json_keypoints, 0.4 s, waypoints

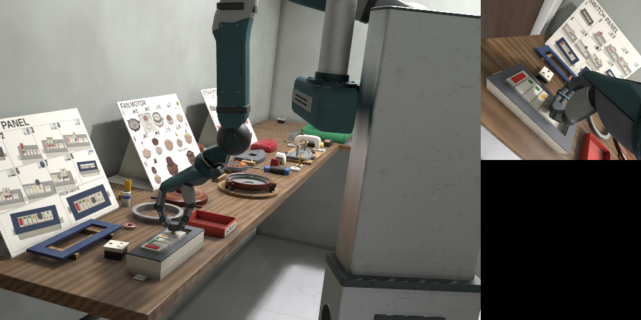R 175 428 81, -2 2 -100, 32 95 1, 18, tips 15 29 124, 24 62 125, 7 62 125. Base. Camera -1019 438 504, 97 -12 -22, -10 -99 10
{"arm": {"points": [177.1, 425.7, 201.4, 168.9, 409.5, 81.3, 181.1, 445.5, 81.6], "thumb": [14.8, 28.9, 124.2], "index": [23.7, 61.7, 125.4], "middle": [6.8, 62.1, 125.3]}, "base": [0.0, 0.0, 0.000]}

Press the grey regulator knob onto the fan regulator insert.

{"arm": {"points": [177.2, 425.7, 189.4, 171.5, 417.3, 69.3, 178.5, 437.7, 69.5], "thumb": [17.6, 52.5, 116.2], "index": [22.0, 47.5, 120.5], "middle": [6.1, 51.8, 121.0]}}
